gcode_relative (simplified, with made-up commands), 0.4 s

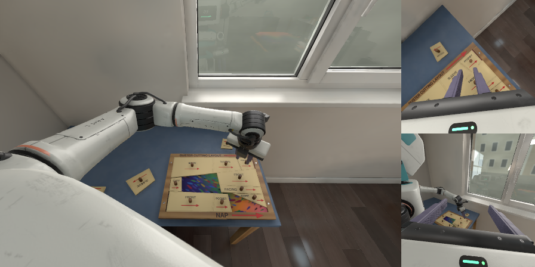R 254 -395 523, 58 80 -13, 80 -59 -8, 128. L 520 21 93, 29 -5 -96, -15 -99 0, 32. Base. Head 26 46. Camera 142 35 587, 62 31 -72, 44 -90 0

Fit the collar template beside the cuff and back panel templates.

T2 G91 G1 X30.7 Y25.4 Z-1.3 A-0.2 B-0.8 C15.6 S32.4
